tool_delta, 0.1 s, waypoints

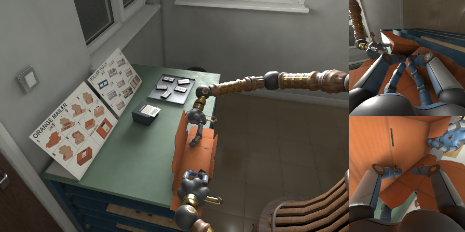R 51 925 822, -32 56 -76, -74 -65 -17, 45, tips 0 -31 178, 32 0 178, 0 33 179, -33 0 179. L 86 928 608, 21 46 86, 62 62 -48, 14, tips 0 17 178, 16 0 178, 0 -17 179, -17 0 179. Base. Camera 1783, -1 67 74, 100 2 0

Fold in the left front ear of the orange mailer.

R499494505500501501516t500483505i501500500m503498500r500500500 L506500508501499500499t500500500i502499501m500501500r500500499 B500500500
